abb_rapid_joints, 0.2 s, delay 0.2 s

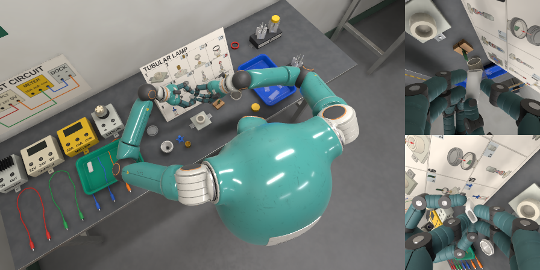R joints 63 33 -52 122 -136 70 36, 424 88 173, 41 62 -67, -41 -53 -74, 4, tips 0 -10 145, 12 10 146, -12 11 148. L joints 41 51 -21 110 -86 74 25, 442 114 160, 8 -74 -67, 92 -20 33, 16, tips 0 18 145, 12 -15 147, -12 -15 146. Torso joints 479. Base. Camera -126 239 1074, 38 -10 -92, -36 -93 -5
T_ROB_R: MoveAbsJ [63.2,32.8,-52.1,121.7,-136.4,70.3,36.0], vmax, fine, tool0;
T_ROB_R: g_MoveTo 3.7;
T_ROB_R: Set_thumb [0.0,-10.5,145.4];
T_ROB_R: Set_index [11.5,9.6,146.3];
T_ROB_R: Set_middle [-11.5,11.0,147.6];
T_ROB_L: MoveAbsJ [41.1,51.3,-21.1,109.6,-86.4,74.0,25.2], vmax, fine, tool0;
T_ROB_L: g_MoveTo 16.4;
T_ROB_L: Set_thumb [0.0,18.3,145.5];
T_ROB_L: Set_index [11.5,-15.0,146.7];
T_ROB_L: Set_middle [-11.5,-15.4,146.3];
Set_torso [478.5];
Set_base [0.0,0.0,0.0];

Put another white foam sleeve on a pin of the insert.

T_ROB_R: MoveAbsJ [63.1,32.7,-52.2,121.6,-136.5,70.1,36.1], vmax, fine, tool0;
T_ROB_R: g_MoveTo 0.4;
T_ROB_R: Set_thumb [0.0,-9.0,144.8];
T_ROB_R: Set_index [11.5,7.9,145.6];
T_ROB_R: Set_middle [-11.5,6.8,146.3];
T_ROB_L: MoveAbsJ [41.1,51.3,-21.2,109.7,-86.5,73.9,25.3], vmax, fine, tool0;
T_ROB_L: g_MoveTo 24.2;
T_ROB_L: Set_thumb [0.0,22.4,145.5];
T_ROB_L: Set_index [11.5,-18.5,146.7];
T_ROB_L: Set_middle [-11.5,-18.9,146.3];
